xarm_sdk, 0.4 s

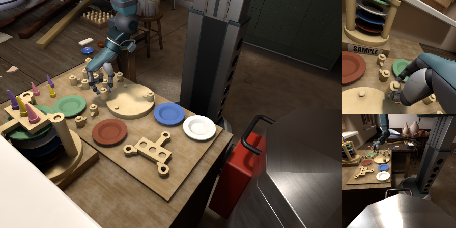R 542 -86 801, 15 23 -96, 84 -55 0, 11, tips 15 29 125, 16 65 126, 7 43 70. Camera 912 448 1294, -60 -40 -70, -60 80 5
arm.set_servo_cartesian([541.9, -85.7, 801.0, 179.9, -15.7, 56.9])
arm.set_gripper_position(96)
arm.move_thumb(14.9, 28.6, 124.8)
arm.move_index(15.5, 65.4, 125.9)
arm.move_middle(6.5, 43.5, 70.3)

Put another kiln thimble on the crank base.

arm.set_servo_cartesian([546.5, -23.0, 805.7, 180.1, -16.1, 63.8])
arm.set_gripper_position(0)
arm.move_thumb(16.9, 32.6, 123.8)
arm.move_index(16.0, 60.6, 124.9)
arm.move_middle(6.4, 43.3, 71.0)
